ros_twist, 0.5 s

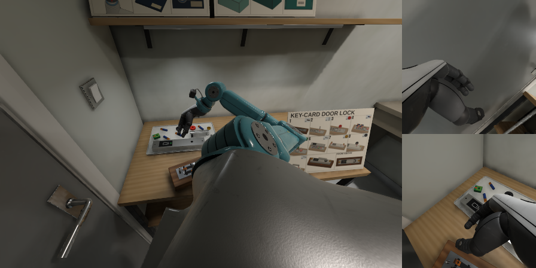R 270 -486 1027, 22 67 -71, 69 -62 -37, 13, tips 15 27 124, 15 66 125, 6 44 75. L 117 267 790, 34 -92 -18, -94 -35 -1, 38, tips 15 -20 124, 21 -74 125, 4 -74 125. Base. Head -76 40. Camera 81 -82 1396, 19 -74 -65, -97 -25 0

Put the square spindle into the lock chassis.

right_twist: {linear: {x: -0.155, y: -0.178, z: -0.084}, angular: {x: -0.09, y: -0.55, z: -0.29}}
right_gripper: {position: 0.014}
right_thumb: {thumb_x: 0.000, thumb_y: 0.000, thumb_z: 0.000}
right_index: {index_x: 0.000, index_y: 0.000, index_z: 0.000}
right_middle: {middle_x: 0.000, middle_y: 0.000, middle_z: 0.000}
left_twist: {linear: {x: 0.000, y: 0.000, z: 0.000}, angular: {x: 0.00, y: 0.00, z: 0.00}}
left_gripper: {position: 0.039}
left_thumb: {thumb_x: 0.000, thumb_y: 0.000, thumb_z: 0.000}
left_index: {index_x: 0.000, index_y: 0.000, index_z: 0.000}
left_middle: {middle_x: 0.000, middle_y: 0.000, middle_z: 0.000}
cmd_vel: {linear: {x: 0.000, y: 0.000}, angular: {z: 0.000}}
head: {pan: 0.00, tilt: 0.00}
